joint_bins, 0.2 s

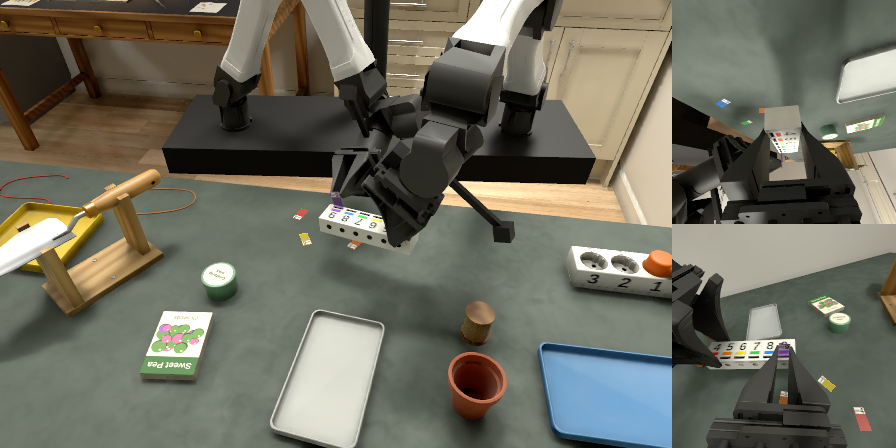R joints 64 28 123 4 158 -101, 375 -50 123, 90 -26 -34, -36 -90 -26, 14. L joints 27 41 67 68 58 -85, 445 47 101, -18 -50 -85, 92 -38 3, 40. Camera 974 0 580, -75 -7 -66, -8 100 -2

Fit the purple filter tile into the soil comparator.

128 128 129 128 127 128 44 128 128 128 128 128 128 100
